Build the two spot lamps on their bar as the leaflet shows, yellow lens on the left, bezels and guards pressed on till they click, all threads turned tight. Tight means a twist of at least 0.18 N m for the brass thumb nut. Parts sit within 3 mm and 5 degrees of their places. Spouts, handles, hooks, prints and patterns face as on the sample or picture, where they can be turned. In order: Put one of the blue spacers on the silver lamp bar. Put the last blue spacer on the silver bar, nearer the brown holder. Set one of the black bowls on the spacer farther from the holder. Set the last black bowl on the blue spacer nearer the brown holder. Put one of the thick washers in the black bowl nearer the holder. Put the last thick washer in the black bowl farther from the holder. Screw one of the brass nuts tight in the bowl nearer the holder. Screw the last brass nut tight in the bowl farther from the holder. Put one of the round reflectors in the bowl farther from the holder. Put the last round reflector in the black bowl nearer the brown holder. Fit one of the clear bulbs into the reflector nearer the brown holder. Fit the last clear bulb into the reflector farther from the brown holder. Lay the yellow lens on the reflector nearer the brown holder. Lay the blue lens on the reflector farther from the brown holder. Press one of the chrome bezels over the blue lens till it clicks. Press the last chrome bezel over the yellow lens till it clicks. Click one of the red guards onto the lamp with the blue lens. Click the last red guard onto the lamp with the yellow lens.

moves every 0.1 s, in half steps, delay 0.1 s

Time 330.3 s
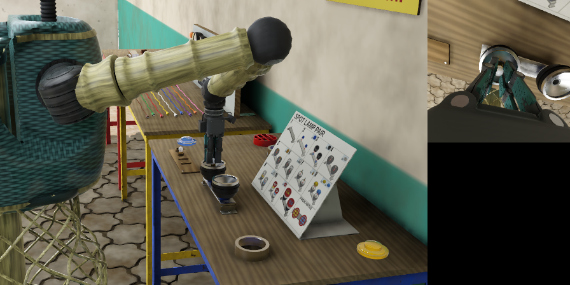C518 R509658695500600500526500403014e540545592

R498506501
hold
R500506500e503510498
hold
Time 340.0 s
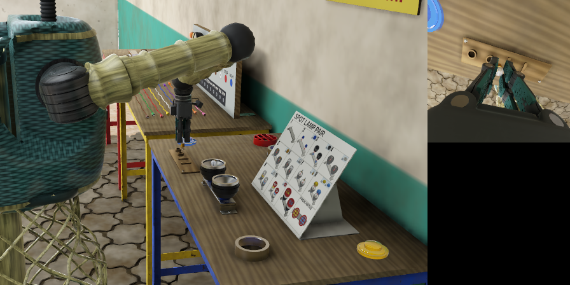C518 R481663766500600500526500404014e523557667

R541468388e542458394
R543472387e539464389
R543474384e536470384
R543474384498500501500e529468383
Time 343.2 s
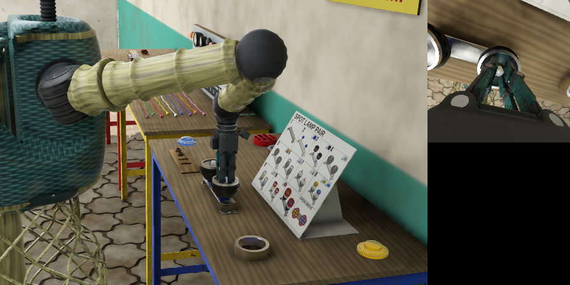C518 R519661659501600497526497404014e532548554

hold
hold
R500508500
R500504500
R500502500
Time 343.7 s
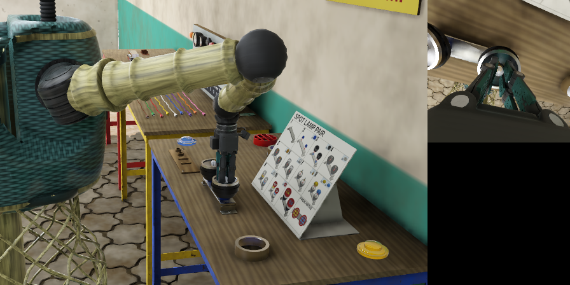C518 R519661659501600497526497404014e532548554

R500502500500500500510
R500502500500500500507
hold
hold
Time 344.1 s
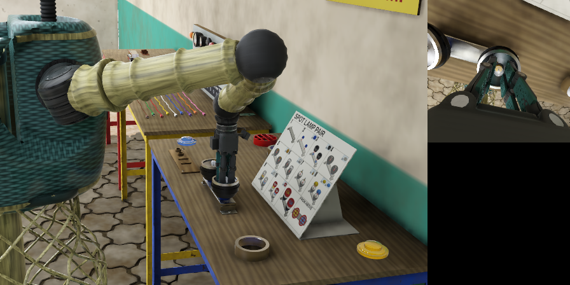C518 R519661659501600497526497404020e532548554

hold
hold
R500480500
R503458496e488484482
R510438481e476480456
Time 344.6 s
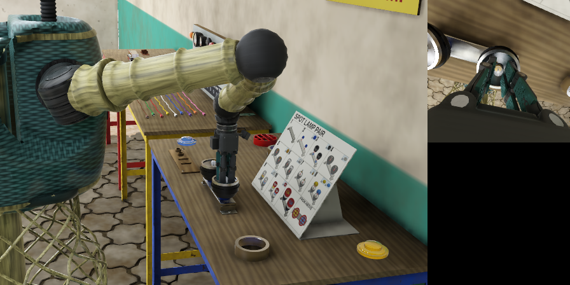C518 R520660659500600497526497404021e532547553

R522434458e464482431
R540454428e454500404
R553484402500500500540e446524386
R562508390500500500540e441538386
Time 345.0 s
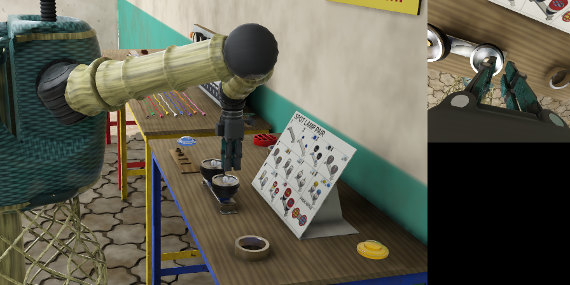C518 R524647650501600498526498404021e524545539

R563520387500500500540e439546394
R562524390499500498540e438550401
R562522390499500498540e437548411
R564524389497500499527e439550419
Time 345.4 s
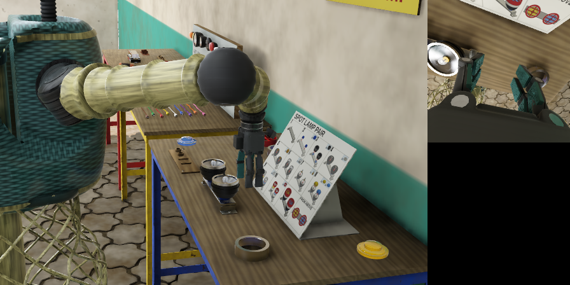C518 R537650626500600499527499404075e511554515

R565524391
R572526394
R581524403499500498500
R593524416
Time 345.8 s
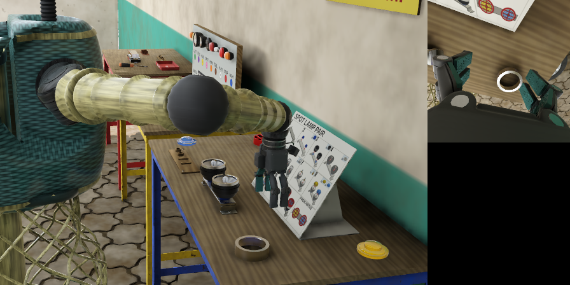C518 R551655602500600499527499404102e498564500

R604524428e503512501
R615526448e526498522
R622524469e551488547
R629520493499500498500e565478564
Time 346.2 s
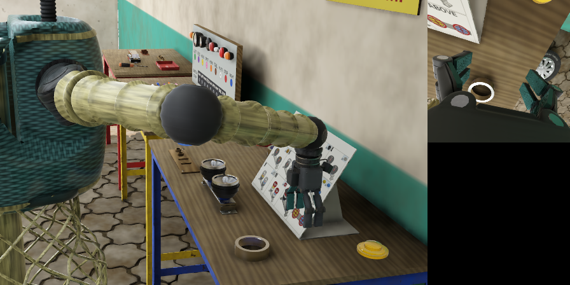C518 R573660586500600500527500404102e498567499

R628520509e576484579
R626520517499500498500e578492587
R621520520e575500589
R606522519e563506581
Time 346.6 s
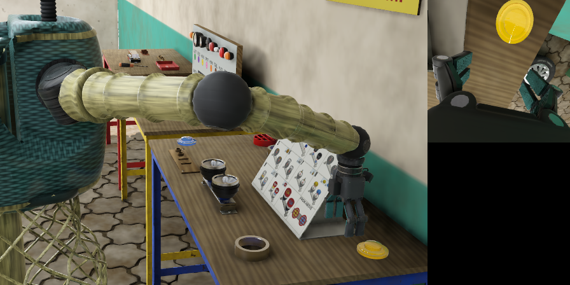C518 R600665586499600500527500404102e513564515

R585524517e552514569
R555522513
R530522509
R512514505
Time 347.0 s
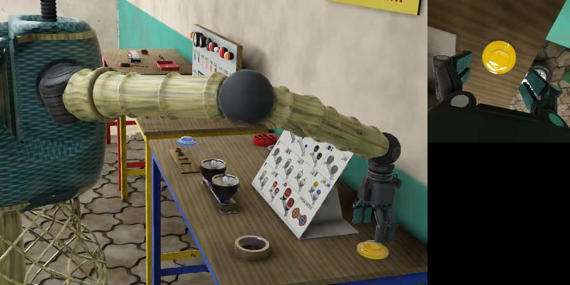C518 R618669589499600500527500404102e524566529

hold
hold
R499498503500500500500
hold
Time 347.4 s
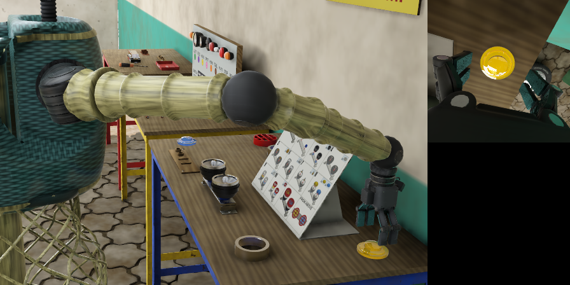C518 R620671589500600500527500404102e525567531

hold
R497514502
R497530504
R497542504
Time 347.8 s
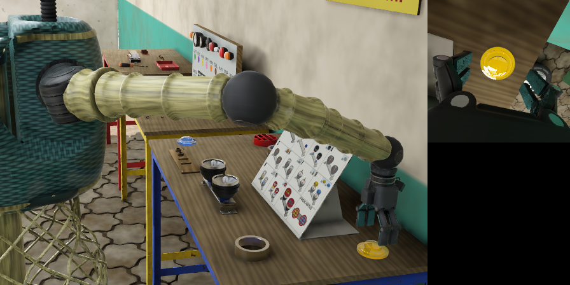C518 R620672589500600500527500404102e525567531

R499544503
R498534501
R498522501
R498510501e502512499
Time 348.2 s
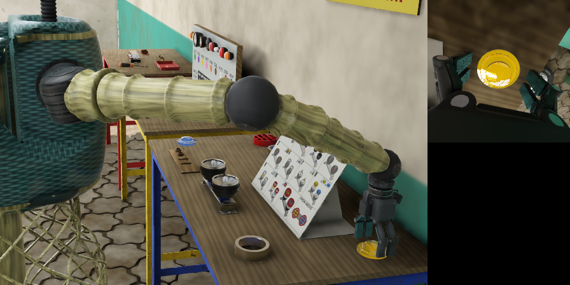C518 R620681590500600500527500404102e527570533

hold
hold
R498500501500500500476
hold
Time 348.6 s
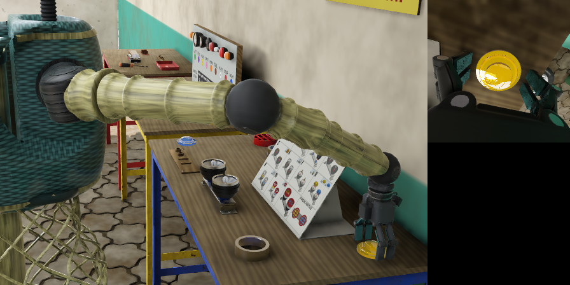C518 R620683590500600500527500404102e527571533

hold
hold
hold
hold
R494480501
